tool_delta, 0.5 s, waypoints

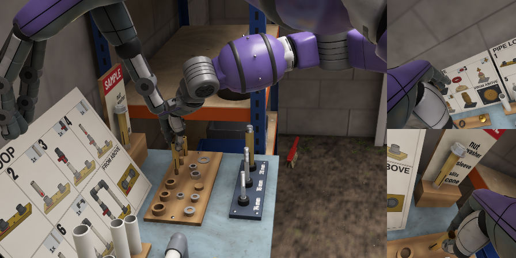R -84 510 925, 0 100 0, -62 0 78, 3, tips 15 32 124, 16 58 125, 7 44 68, -10 41 59. L -103 148 345, 0 100 0, 100 0 8, 96, tips 15 12 123, 21 -106 124, 4 -106 125, -13 -107 122. Base. Camera 597, -3 45 89, 100 7 0

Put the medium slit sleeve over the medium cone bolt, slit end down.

R464439444500500500497t501510497i502490497m500500497r500501497 L500500500
